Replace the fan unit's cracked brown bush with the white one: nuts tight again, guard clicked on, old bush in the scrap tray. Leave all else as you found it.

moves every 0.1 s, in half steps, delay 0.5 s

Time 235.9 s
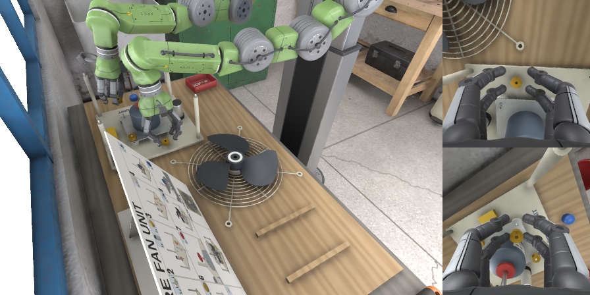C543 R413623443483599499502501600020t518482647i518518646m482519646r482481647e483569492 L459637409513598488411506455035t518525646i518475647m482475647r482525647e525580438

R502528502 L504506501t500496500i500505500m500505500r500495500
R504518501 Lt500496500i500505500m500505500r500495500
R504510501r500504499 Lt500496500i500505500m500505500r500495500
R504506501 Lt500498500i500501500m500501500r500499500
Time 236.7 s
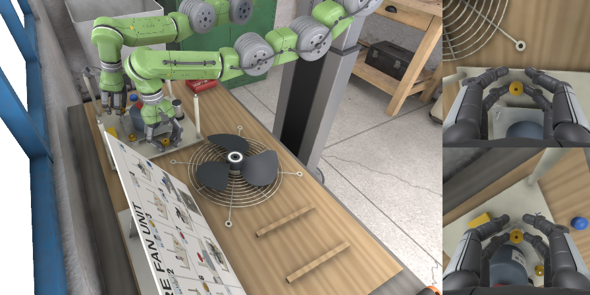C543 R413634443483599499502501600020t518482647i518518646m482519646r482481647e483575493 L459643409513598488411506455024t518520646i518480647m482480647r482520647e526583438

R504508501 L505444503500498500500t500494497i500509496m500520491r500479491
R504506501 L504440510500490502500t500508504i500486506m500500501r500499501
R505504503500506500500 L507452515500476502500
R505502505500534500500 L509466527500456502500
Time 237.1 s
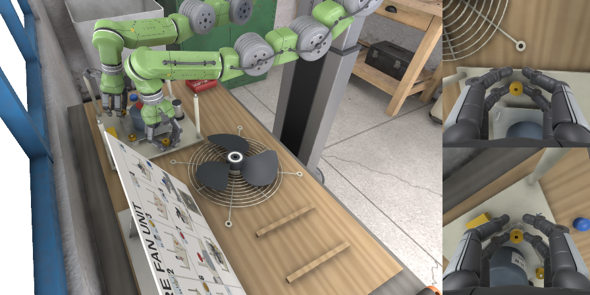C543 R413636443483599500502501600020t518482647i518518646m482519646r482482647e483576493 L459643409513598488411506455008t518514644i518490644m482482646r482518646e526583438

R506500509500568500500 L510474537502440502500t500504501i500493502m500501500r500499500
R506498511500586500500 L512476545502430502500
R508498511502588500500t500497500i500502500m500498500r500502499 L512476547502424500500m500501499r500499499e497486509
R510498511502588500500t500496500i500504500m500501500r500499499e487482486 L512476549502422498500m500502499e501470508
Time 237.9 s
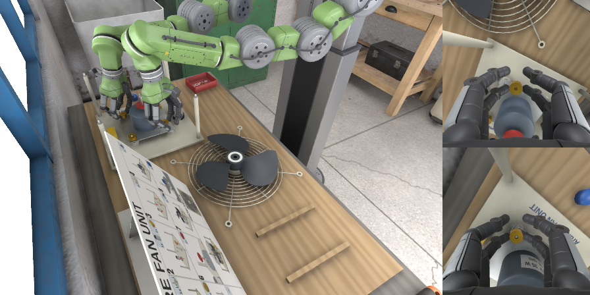C543 R414639445485599507548501588020t518482647i518518646m482518647r482482647e482576491 L461628418514599496443505418020t518518646i518482646m482481647r482519647e526579440

Rr500499501 Le498476498
R504498501m500502501r500499501 L504498499500498500500m500502499
Lr500497499
hold
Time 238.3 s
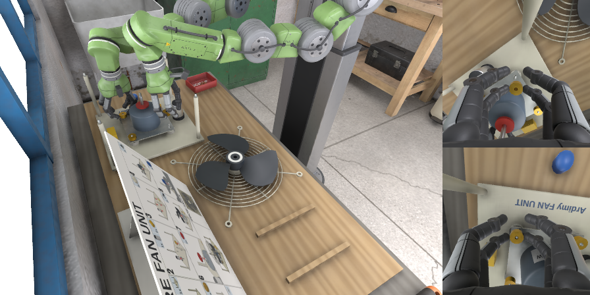C543 R415639446490599514582501557028t518478647i518522646m482521647r482480646e480573488 L463625426516599503486506401020t518518646i518482647m482481647r482519647e527576442

hold
Lm500503499
hold
R505496503
hold
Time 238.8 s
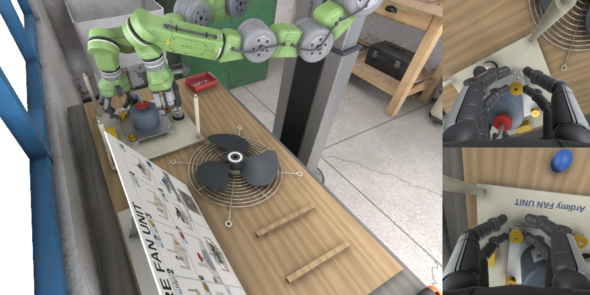C543 R415639446490599514583500556028t518478647i518522646m482523647r482478647e480573488 L463624428517598506499506400020t518518646i518482647m482481646r482519647e527575443

Lr500497499
hold
Lm500503500
R502498500500474500500 L504504501
R497496496500428500500 L502514500
R497496492500392500500 L502526500
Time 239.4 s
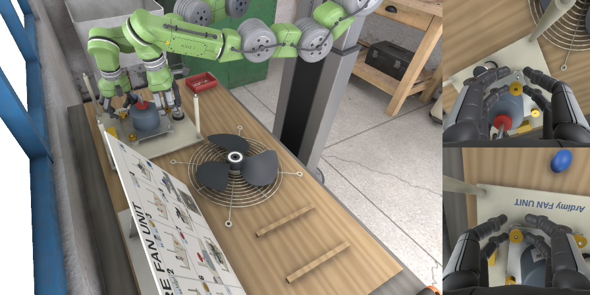C543 R415639446490599514583500556028t518478647i518522646m482523647r482478647e480573488 L463624428517598506499506400020t518518646i518482647m482481646r482519647e527575442

R496498490500380500500 L504534499
R498498488498378500500t500506500i500495500m500494500r500505500 L504536501m500504499r500496499
R502498488498378500500 L504532501
R504498489500404502500t500506500m500494500r500505500 L504524501
R503498495500450502500i500495500m500495500r500500499 L504514499
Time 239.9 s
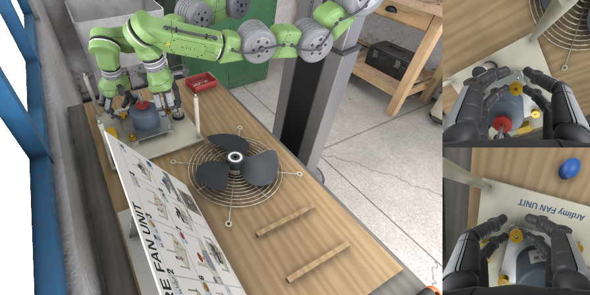C543 R415639446489599512574500567028t518478647i518522646m482523647r482478647e481574489 L463624429517598506499506400020t518518646i518482647m482481647r482519647e527576443

R503498504500512500500t500504499i500495499m500494498r500507498 L504508499
R504500512500572500500t500508496i500489495m500486494r500515494 L502506500m500504498
R505498515500610500500t500512494i500484492m500481491r500522491 L502506502
R507498515500622500500t500497501i500502502m500498500r500506500 L504506501
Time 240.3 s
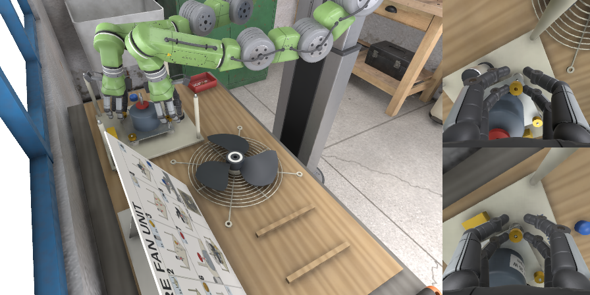C543 R413638442484599497487501599021t518483647i518519647m482519647r482480647e484578494 L463632428517598506499506400020t518518646i518482647m482481647r482519647e527582442

R509498515500622500500t500487503i500514504m500506500r500499500 L504508501
R511496514500622500500t500485503i500516504m500508500r500497500 L504508499
R508498511500570500500m500507499 L504508499
R500498500500476502500m500504500r500498499 L504506501
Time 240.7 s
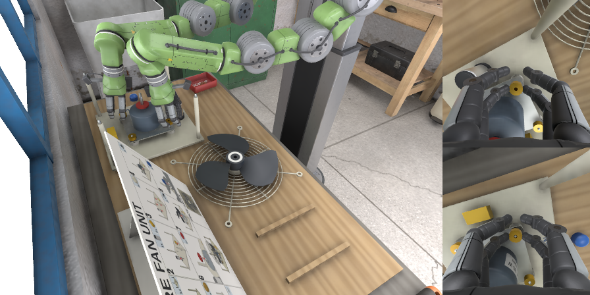C543 R413638443483599498488500599008t518488646i518513645m482516647r482480647e484578493 L463635428517598506499506400020t518518646i518482647m482482647r482519647e527584442

R499498492500406500500m500501500r500499500 L504504499500520500500
R498496488500380500500m500499500 L501500494500554500500m500504499
R500496488500378500500t500505500i500495500m500496500r500504500 L501498492500578500500
R502500488500378500500m500496500 L499498492500586500500
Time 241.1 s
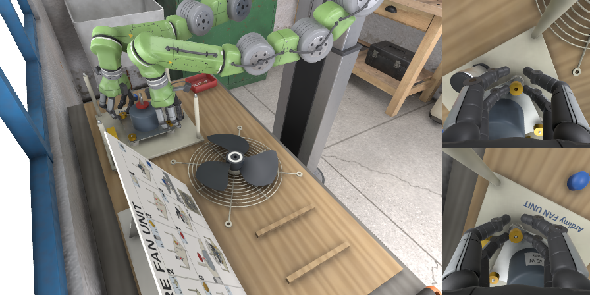C543 R414639445487599509560501580016t518484646i518515646m482519647r482480647e481575489 L463637428517598506498506400020t518518646i518482647m482482646r482519647e528585443

R504498489500404500500t500505500m500496500r500505500 L497498492500588500500t500504500i500496500m500499499r500501499
R503498495498450502500t500504500i500495500m500496500r500499500 L497498492500590500500m500499500r500501500
R503498504498512502500t500503500m500496500r500499500 L497498494500570500500m500498500r500502500
R502498512500572500500m500496500e496488488 L502498498500534500500
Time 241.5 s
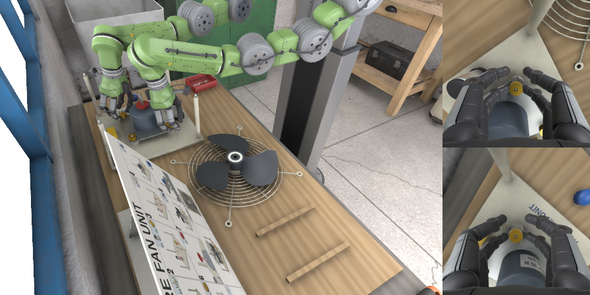C543 R413638444484599505530500595029t518477646i518523646m482524646r482477646e483577491 L463639428517598503481506402020t518518646i518482647m482481646r482518646e527585443

R502498514500610500500t500502499i500497499m500498499r500505499 Lm500499500r500501500
R507498515500622500500t500506497i500491496m500491496r500513496 Lm500499500r500501500e502460502
R511500514500622500500t500505498i500493497m500492497r500512497 Lr500501500e502462500
R513498514500622500500t500498500i500501500m500497499r500506498 Lm500499500e502460500
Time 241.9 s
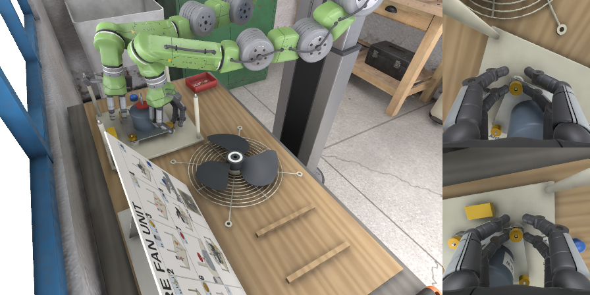C543 R413638442485599494467500595019t518483646i518518646m482520646r482480647e484578494 L462639426517598493432507427024t518520647i518480647m482481646r482519646e528583445

R512496512502596500500t500490502i500511502m500503500r500500499 L502498502
R507498507502550500500t500488502i500513503m500505500r500497500 Le502460500
R505498503i500510502 Le502460500
Le502460500
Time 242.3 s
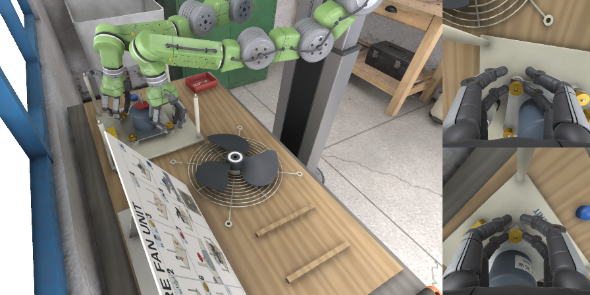C543 R413638444483599503521501598012t518486646i518514646m482518646r482479647e483577492 L461638425515598490417507444028t518522647i518478647m482479646r482521647e528583446

Le502460500
hold
hold
R492496499497464505500t500501500i500498500m500499500r500502500 L518496497501466496500t500498499i500503499m500503499r500497499
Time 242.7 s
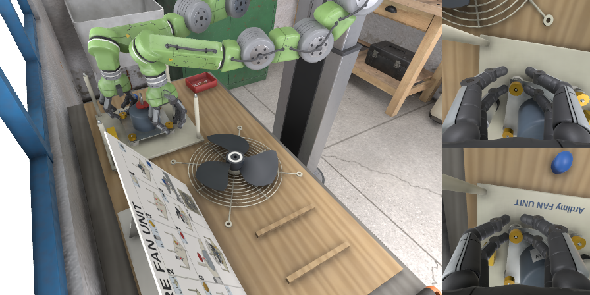C543 R415639446490599514583500556020t518481646i518517646m482520646r482479646e480573488 L461639425515598490417507444028t518522646i518478647m482478646r482522647e528583446

R483494495493436505500t500506498i500491497m500492498r500508498 L532494495503436491500t500494498i500510497m500509497r500490497
R501496484488450498500t500501500i500497500m500499500r500502500 L530492497502450489500t500498499i500503499m500503499r500496499
R524496476486480488500t500505499i500492498m500492498r500508498 L517492507505480493500t500495499i500508498m500508498r500490497
R533496490497496484500t500498501i500504501m500498500r500497501 L490494524511496506500t500502502i500495502m500496502r500503501
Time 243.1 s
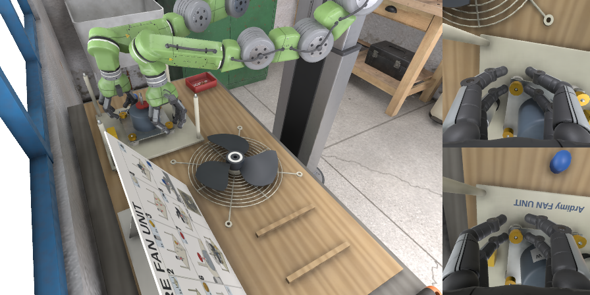C543 R415639446490599514583500556029t518477646i518522647m482523646r482478646e480572488 L461639425515598490417507444028t518522646i518478647m482478646r482522647e528583446

R525496516510500486500t500499501m500497500 L467500532517498517500
R498496535518502501500m500502501 L463504518508500521500
R468496542519502517500 L476506492490502516500
R461496523506500521500 L510500472482504501500t500501500r500498500
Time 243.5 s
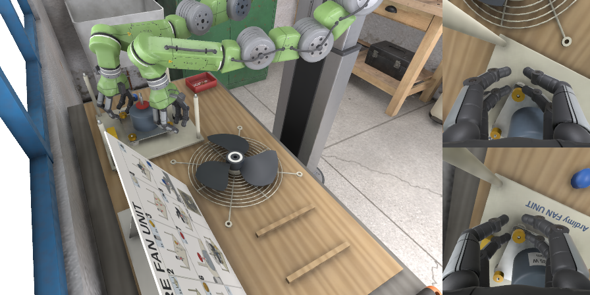C543 R413638445487599506563504578020t518481645i518517645m482523646r482482646e481576491 L465638425522598496438511422018t518518645i518484645m482483645r482518646e528581444

R477498494490498516500r500506499 L537494467481502485500
R511498470482498499500 L544494484492500479500r500499500
R540502463483500485500r500501500 L530492509510500484500
R544502484495502481500 L497496531518498501500
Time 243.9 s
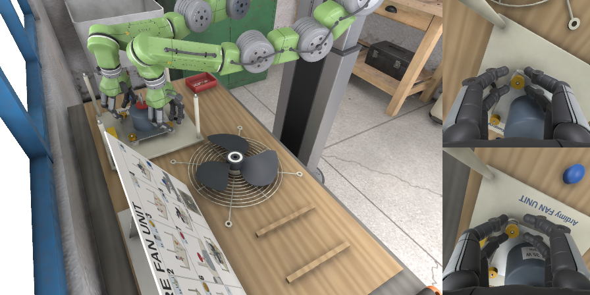C543 R417638445493599509562497579024t518480647i518520646m482520646r482478647e480573490 L460638428514599504439511421024t518520647i518480647m482481646r482523647e527584443

R530500511510502484500 L469500534519498517500
R498496535518500501500 L465504518506500521500
R468494540519500517500 L476504492490502516500r500494499
R461496523506500521500 L510500472482502499500r500497499
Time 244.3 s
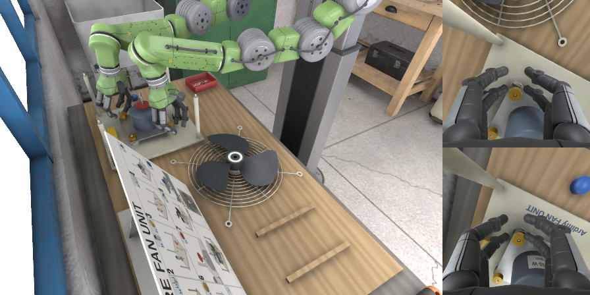C543 R412638445487599505561504579025t518479647i518520646m482523647r482480647e481576491 L465638424521598495439509421025t518521647i518479647m482478647r482521647e528583444

R477498494490498516500r500506499 L537496467481500485500r500499500
R511500470482498499500r500502499 L544494484494500479500
R540500463481500485500 L530492509510500484500m500505499
R544500484495500481500 L497494529518498501500m500502500
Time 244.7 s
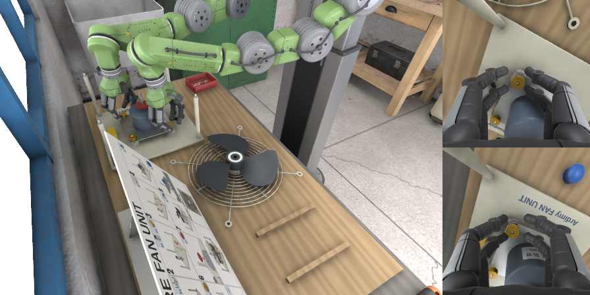C543 R415638446491599511562496579025t518479647i518520646m482521647r482475648e480573490 L459638428512599502438509422025t518521647i518479647m482479647r482522647e527584443

R531498513510500484500m500496499 L469502536519498517500
R495496533518500501500m500499500 L465504518506500521500r500497499
R466496540519500517500 L476506492490502516500r500494499
R461494523506500521500r500502500 L510500472482502499500r500498499
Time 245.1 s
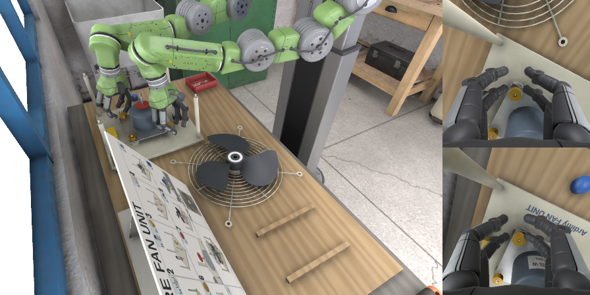C543 R413638445486599505561504579025t518479647i518520646m482523647r482480647e481576491 L465638424521598495439509422025t518521647i518479647m482478647r482520647e528583444

R479498493490500516500 L539496467481500485500
R511500470482500499500 L544494484494500479500m500502499
R540502463481498485500 L530492509510500484500m500504498
R544500484495500481500 L497494529518498501500
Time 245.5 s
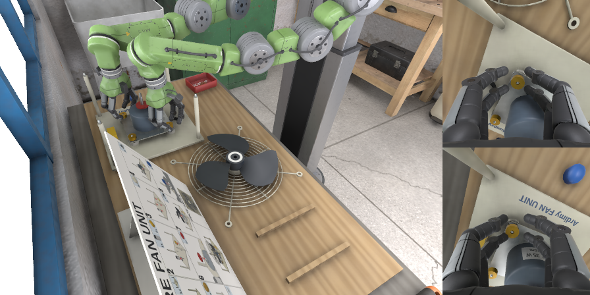C543 R417638445493599510561496579025t518479647i518520646m482521647r482478647e480573490 L460638428513599503439511422025t518521647i518479647m482480647r482522647e527585443

R529498513510500484500m500497499 L469502536519498517500
R496496535518502501500 L465504518506500521500m500500501
R468494542519500517500 L476506492490500516500r500495499
R461494521506500521500 L510500472482500499500
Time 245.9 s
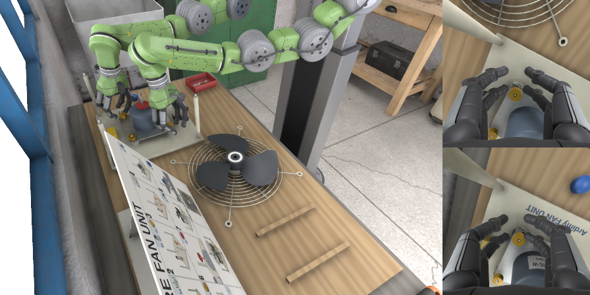C543 R413638445486599505562504579025t518479647i518520646m482524647r482479646e481576491 L465638424521598495439509422025t518521647i518479647m482479647r482520646e528584444

R477498494490498516500r500506499 L537496467481502485500
R509500470482498499500 L544494484492502479500m500502499
R540502463481498485500r500501500 L532492509510498484500m500505498
R544498484495500481500 L497494531518498501500m500502499
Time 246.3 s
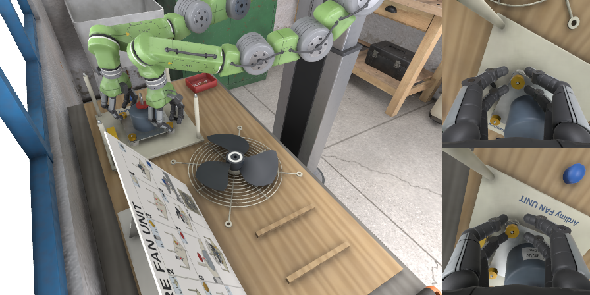C543 R415638446491599511562496578025t518479647i518520646m482521647r482475647e480573490 L459638428512599502438509422025t518521647i518479647m482479646r482522646e527585443

R531498513510502484500 L469502536519498515500
R495496533518502501500 L465504518508500521500
R466496540519500517500 L476506492490500516500
R461494523506498521500 L510502472482502499500
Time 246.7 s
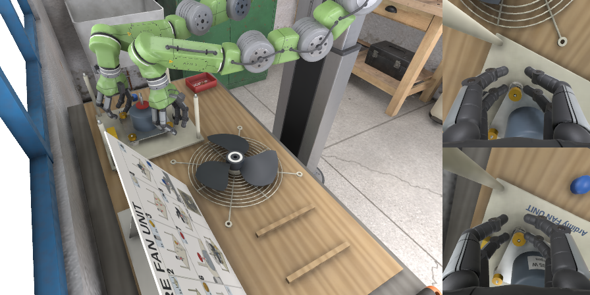C543 R412638445486599505561504579025t518479647i518520646m482523647r482480647e481576491 L465638424521598495438509422025t518521647i518479647m482478647r482521646e528584444

R479498493490498516500 L537494467481502485500
R511500470482500499500 L544492484493500481500m500502500
R540500463481500485500 L532492509510498484500m500504499
R544498484495500481500 L499496529518498501500e489484496
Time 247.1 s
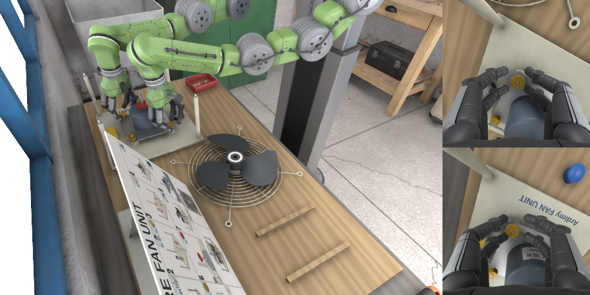C543 R415638446491599511562497579025t518479647i518520646m482521647r482476648e480573490 L459638428512599503438509422025t518521647i518479647m482480646r482522646e527585443

R529498513510500484500 L467500534519498517500e495500497
R496498535518500501500e488470492 L463504518506500521500e500514500
R467496542519500517500e495484495 L477504494490502516500e502518502
R461492521506500521500 L510500472482502499500r500498500e502504502
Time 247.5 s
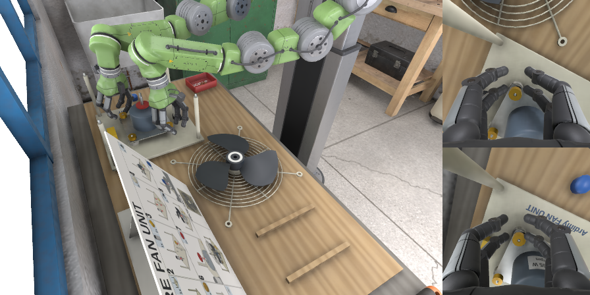C543 R413638445487599505562504579025t518479647i518520646m482524647r482479647e481576491 L465638424521598495439509421025t518521647i518479647m482478647r482521646e528585444

R477498494490500516500 L537496467481502483500e496492499
R511498470482498499500e502514502 L544492484494500479500m500502500e495478497
R541504465483498485500 L530494509510498486500m500504500
R542500485495500481500 L497496529518498501500m500502500
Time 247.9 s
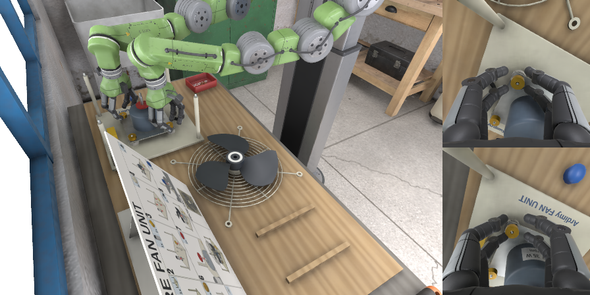C543 R415638446491599511561496579025t518479647i518520646m482521647r482475648e480573490 L459639428512599502439509422025t518521647i518479647m482479646r482522646e527584443

R531500513510502484500 L469502536519498515500m500501500
R495494533518502501500 L463504518506500521500
R470494539519500515500t500498500i500502500m500501500r500498500 L477506494490502516500r500495499
R479498518507500515500 L511500472482502499500
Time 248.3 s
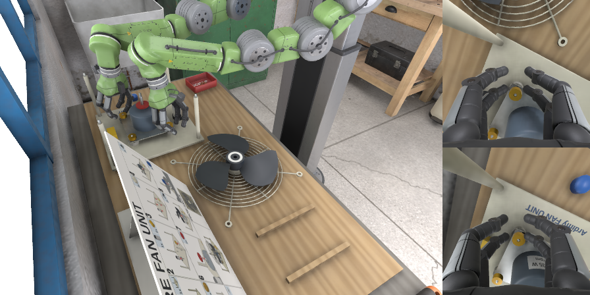C543 R413638445487599505561504579025t518479647i518520646m482523647r482479647e481575491 L465638424521598495439509421026t518521647i518479647m482478647r482521647e528584444

R503504491495500507500r500504499 L537496467481502485500t500502500i500499500m500498500r500501500
R511502484492498503500r500503499 L528496487490500488500
Rr500503499 L506500513500500498500
Rr500501500 L497500519504500501500i500499500
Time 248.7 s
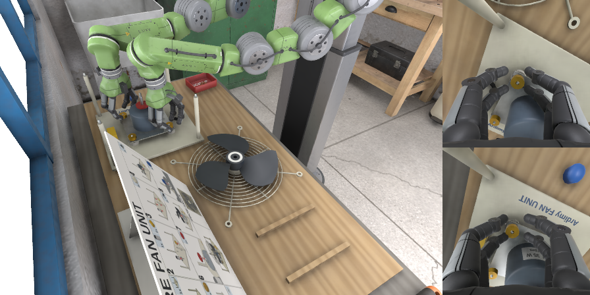C543 R415638446491599512562496579025t518479647i518520646m482521647r482475648e480572490 L459639428512599502438509422026t518521647i518479647m482479647r482522647e527585443

R502498502
hold
hold
R494494501496500503500t500502500i500498500m500499500r500501500 L513494494501500496500t500499500i500501500m500501500r500499500
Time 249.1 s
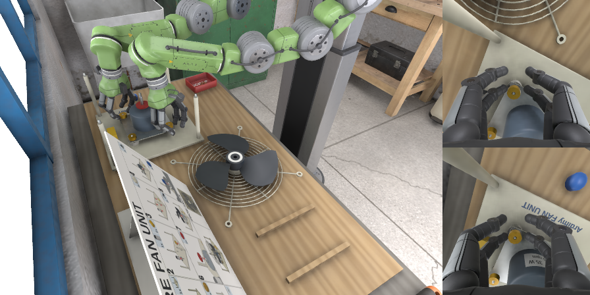C543 R414638446487599510562500579029t518478647i518522646m482522647r482477647e481575490 L463639424518598493438505422027t518522647i518479647m482477647r482521647e528585444

R489494498492500503500t500504499i500495499m500495499r500506499 L522492488503498491500t500495498i500506498m500507498r500493498
R504496487489500496500t500501500i500499500m500499500r500501500 L523492492505498491500t500498500i500501500m500502500r500499500
R527498479488500488500 L515494506507500495500
R535498492497500484500m500497499 L490498522513500506500
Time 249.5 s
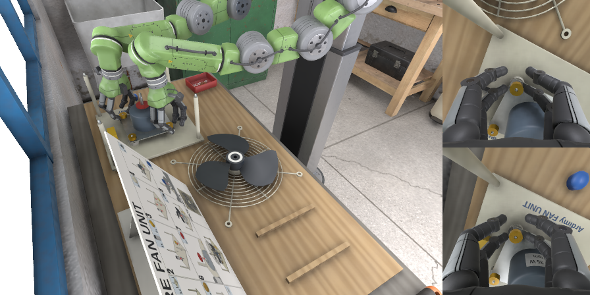C543 R414639446486599510561500579029t518478647i518522646m482522647r482478647e482575490 L462639426517598495438506422029t518523647i518478647m482477647r482522647e527585445

R527498516510500486500m500496499 L467502532515498518500i500499500m500499500
R495496533518502501500 L462504516506500521500
R468496540517500517500 L476506492490502516500r500494499
R463496520506500521500m500500501 L509500470482502499500r500497499
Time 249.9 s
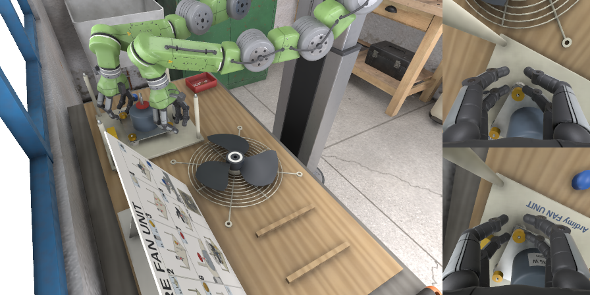C543 R413638444488599505561504579024t518480646i518520646m482524647r482481646e481575491 L466638425522598497439511421023t518520646i518480646m482481646r482520646e527583443

R479498493490498516500r500505499 L539496469481500485500r500499500
R509498470482498499500 L544492484493500481500
R541502465483500485500 L530492509510498484500m500505499
R544498483495500481500m500499499e497496496 L497494531518498501500e491480493
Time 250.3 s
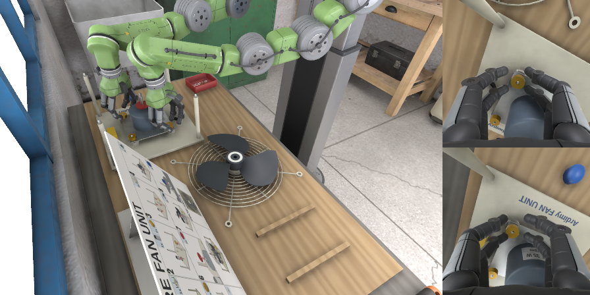C543 R415638446491599511562496579026t518479647i518521646m482520646r482475648e480572490 L459639428512599502438509422025t518521647i518479646m482479647r482522647e527585443

R530498511510500484500e490476489 L469500534519498515500m500501500
R496496535518502501500e490470491 L465504518508500521500r500497499
R468494540519500517500 L476504492490502516500r500494498
R463496520506500521500 L510500472482502499500r500497499
